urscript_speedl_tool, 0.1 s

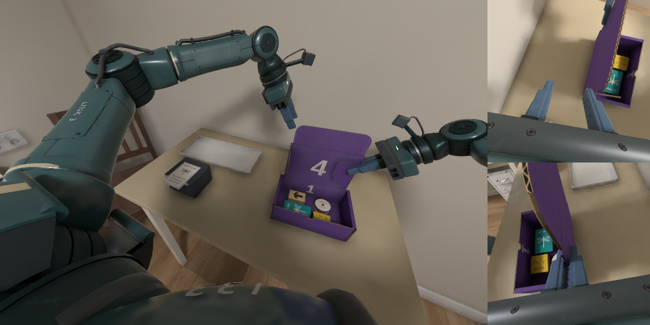R 311 312 349, -73 64 24, 32 0 95, 5. L 145 211 457, 50 87 -2, -29 15 -95, 44. Base. Camera 468, 0 64 77, 100 0 0

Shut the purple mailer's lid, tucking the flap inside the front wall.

speedl(in_tool([0.000, 0.000, 0.000, 0.00, 0.00, 0.00]), a=5) # right
rq_move(254) # right
speedl(in_tool([0.176, -0.002, 0.055, 0.31, -0.73, 0.17]), a=5) # left
rq_move(154) # left
set_base([0.000, 0.000, 0.00])
